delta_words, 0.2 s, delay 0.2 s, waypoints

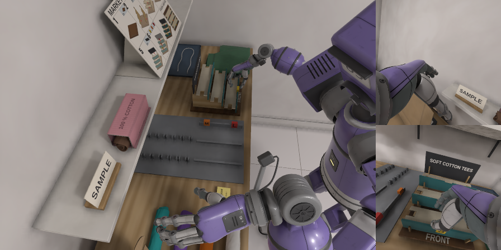R 208 900 994, -14 94 -32, -94 -2 33, 34, tips 15 22 124, 24 71 125, 7 71 126, -10 41 63. L -40 508 197, -73 55 41, 63 31 71, 96, tips 15 12 123, 21 -106 124, 4 -106 125, -13 -107 122. Base. Camera 1026, -4 77 63, 100 5 0

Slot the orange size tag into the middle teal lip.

R left 18 up 14 near 31 cw 10 tipleft 1 open 1t500500500i501500500m500500500r500499502 L near 1 tipaway 0 B500500500
